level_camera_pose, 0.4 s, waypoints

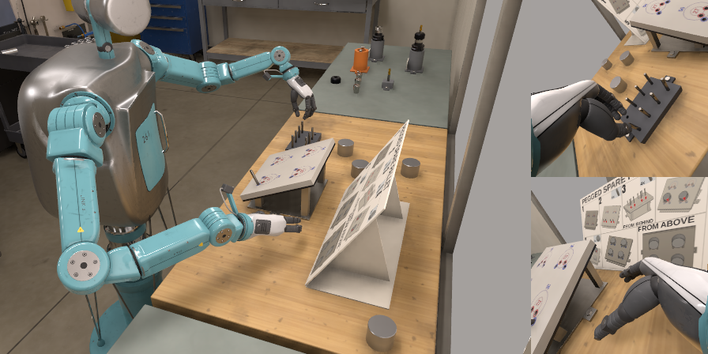R 9 704 903, 15 53 83, 97 7 -21, 96, tips 15 -12 123, 21 106 124, 4 106 125. L 117 660 1469, 0 100 0, -80 0 60, 18, tips 15 -30 124, 21 -63 126, 4 -63 125. Base. Camera 1620, -1 53 85, 100 3 0
R502676476515553583597507479096t500500500i500500500m500500500 L529665617500600500420500560018t500500500i500500500m500500500 B500500500

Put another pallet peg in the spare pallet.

R502676476515553583597506479096 L529668618500600500420500560018
